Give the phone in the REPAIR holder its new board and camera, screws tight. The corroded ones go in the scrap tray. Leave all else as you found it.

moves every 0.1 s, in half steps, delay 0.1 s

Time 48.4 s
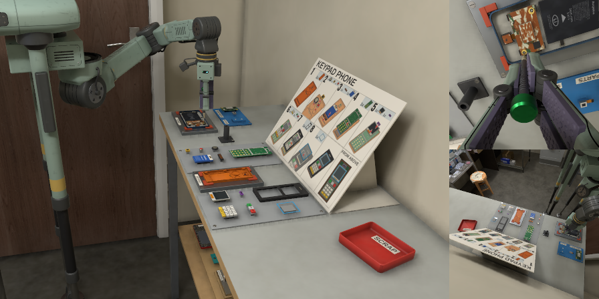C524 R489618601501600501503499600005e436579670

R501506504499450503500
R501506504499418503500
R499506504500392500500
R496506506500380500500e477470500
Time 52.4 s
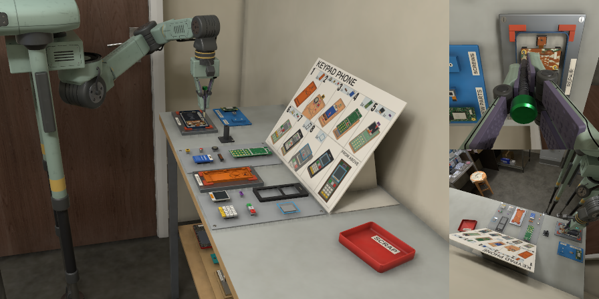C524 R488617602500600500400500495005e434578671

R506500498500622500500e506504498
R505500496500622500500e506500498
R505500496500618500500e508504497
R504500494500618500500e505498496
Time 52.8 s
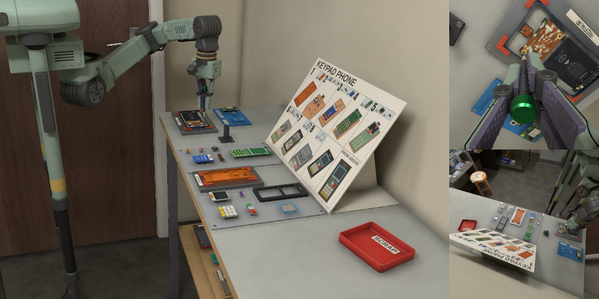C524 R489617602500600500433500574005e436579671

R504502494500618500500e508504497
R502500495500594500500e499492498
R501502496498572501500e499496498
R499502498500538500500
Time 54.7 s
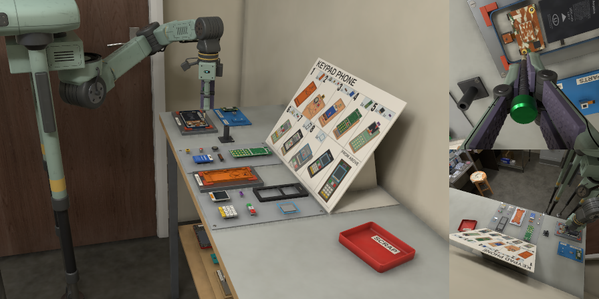C524 R490618601499600499501501600005e436578670

R498506505502416499500
R496506506500390500500
R496506506500380500500e479474501
R496506506500380500500e486488503
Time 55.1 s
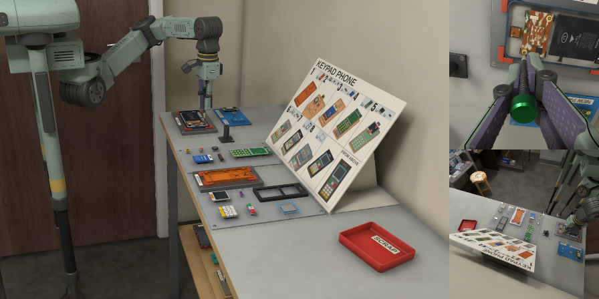C524 R489618602500600500440500580005e432571670

R495506504500378500500e491496503
R492506503502378499500e497506503
R492506501503376501500e494498502
R494506500501380502500e494496502
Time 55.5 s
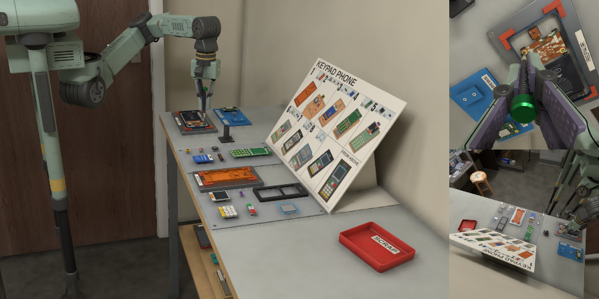C524 R488618602500600500400500504005e430571670

R493506498500380500500e494496502
R495506498500380500500e496494499
R496506495501378502500e500500500
R496506495501378502500e504506501
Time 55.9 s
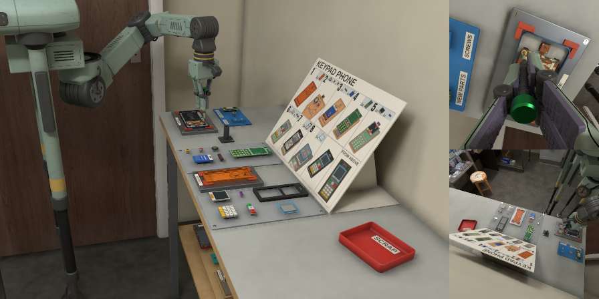C524 R487618602500600500433500425005e429570670

R497506492500378500500e504502499
R497506492502378499500e504500499
R500506494501378502500e508504497
R502506493501376502500e508502497
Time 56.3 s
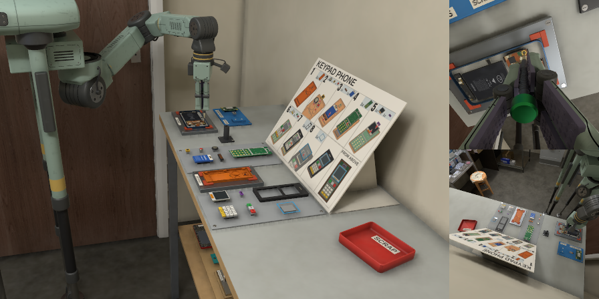C524 R486618601500600500516500401005e430570670

R502506495500380500500e509506497
R504506494500378500500e510510499
R505506496500380500500e508504497
R506506498501384502500e505496496
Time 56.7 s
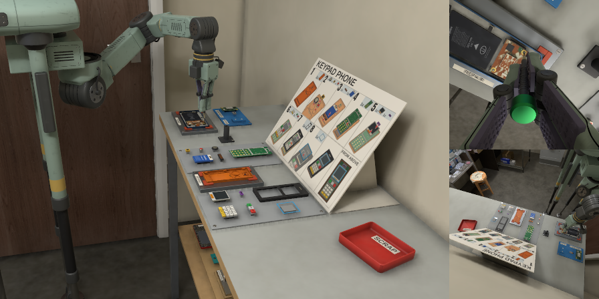C524 R487618599500600500587500450005e432571669

R506506498501402502500
R504506499500432500500
R500500500500486500500e497498499
R498496501500536500500
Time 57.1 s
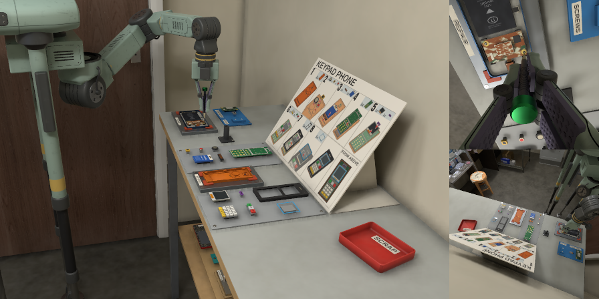C524 R488618599500600500600500507005e431568668

R496494501500580500500
R492496501500606500500
R492500503500618500500e517542511
R495502504501618502500e515534507
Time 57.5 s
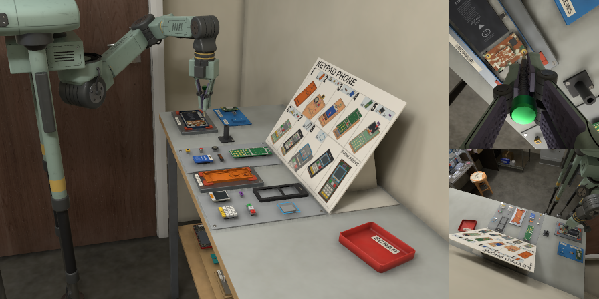C524 R487617599500600500585500448005e434576670

R496500506500622500500e506520504
R498500507500620500500e497506503
R498500507500622500500e495502504
R500500506500618500500e495498504
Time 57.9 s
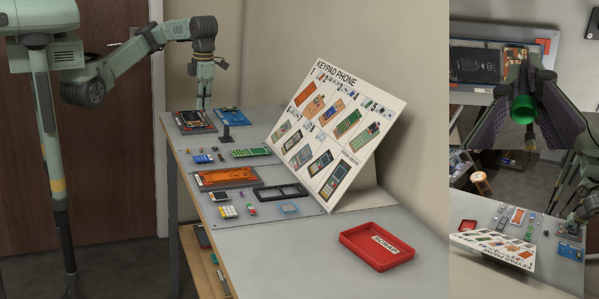C524 R486617601500600500513500401005e435579671

R503500508500620500500e495500504
R503500508500622500500e499504503
R504500505500620500500e498500501
R505500502500620500500e502502499
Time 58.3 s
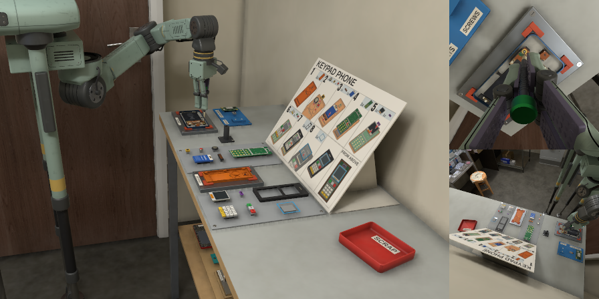C524 R487617602500600500432500427005e434579672

R507500502500622500500e504502499
R509500501498622501500e499494498
R509500501500620500500e503498497
R506500500500622500500e503498497
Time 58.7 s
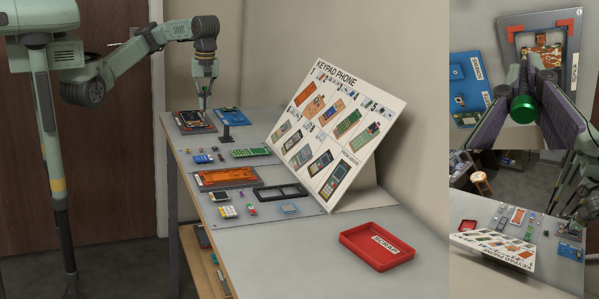C524 R488617602500600500400500507005e435579671

R505500496500622500500e505498496
R505500496500622500500e507500495
R504500494500620500500e503494497
R504500492500620500500e505498496
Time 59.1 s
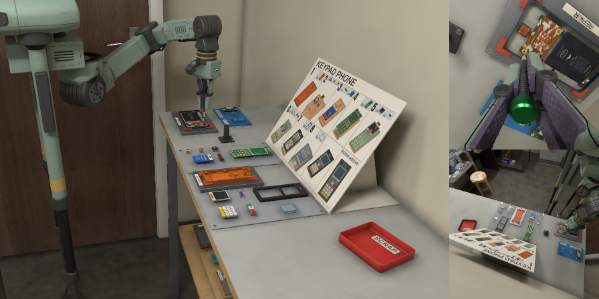C524 R489617602500600500443500582005e436578671

R502500493500622500500e505500496
R500500494500618500500e509508497
R498500494500596500500e508510499
R498502494500570500500
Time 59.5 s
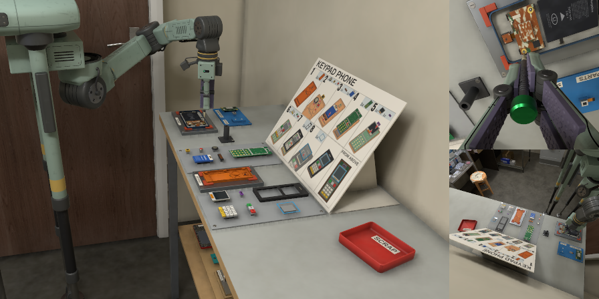C524 R490617600500600500525500597005e437580670

R499504498500536500500
hold
R500500500500502500500
R500500500
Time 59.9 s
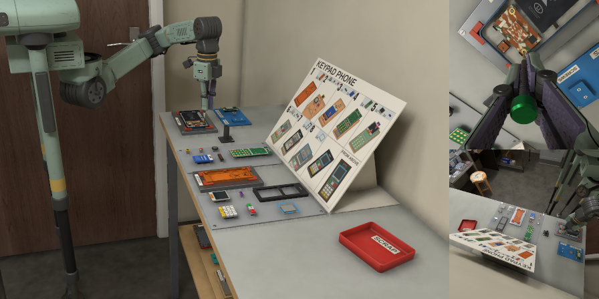C524 R490618600500600500547500588005e438582670

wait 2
R500502500
R500504500500496500500
R501506502500476500500
R501506502500450500500
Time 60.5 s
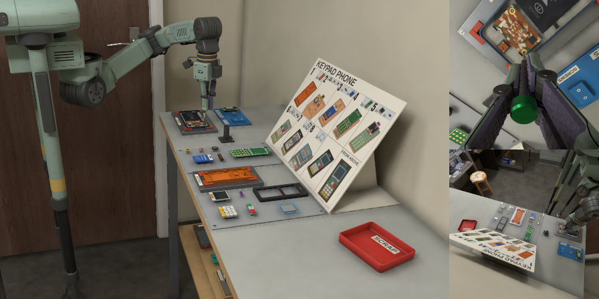C524 R490618600500600500541500591005e438581670

R499506504501418502500e478464499
R500506506501392502500
R501506508500380500500
R498506507500378500500e477474502
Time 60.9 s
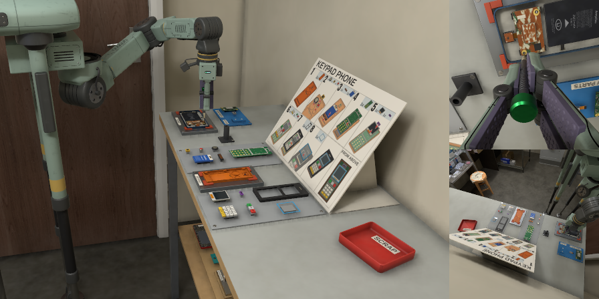C524 R490618601499600500472500596005e433572669

R496506508500376500500e487494505
R496506506500380500500e491498505
R493506505502378499500e493500505
R493506505502378499500e490492501
